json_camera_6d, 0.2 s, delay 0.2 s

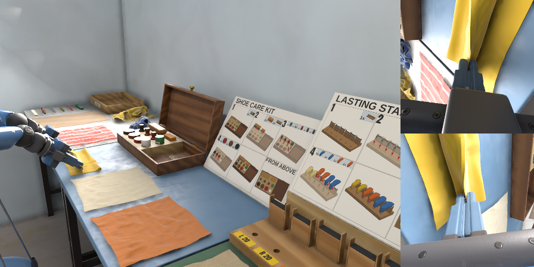R -458 115 1309, 65 48 59, 54 -84 9, 3. L -560 67 1466, 64 49 59, -54 83 -10, 3. Base. Camera 548, 0 -95 -31
{"right": {"position": [-0.458, 0.115, 1.309], "rotation": [-0.544, -0.258, 0.799, 0.536, -0.839, 0.094], "gripper": 0.003}, "left": {"position": [-0.560, 0.067, 1.466], "rotation": [0.543, 0.258, -0.799, -0.542, 0.834, -0.099], "gripper": 0.003}, "base": [0.000, 0.000, 0.000]}

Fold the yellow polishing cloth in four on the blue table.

{"right": {"position": [-0.461, 0.120, 1.310], "rotation": [-0.543, -0.258, 0.799, 0.538, -0.838, 0.095], "gripper": 0.004}, "left": {"position": [-0.563, 0.070, 1.467], "rotation": [0.543, 0.258, -0.799, -0.543, 0.834, -0.100], "gripper": 0.005}, "base": [0.000, 0.000, 0.000]}
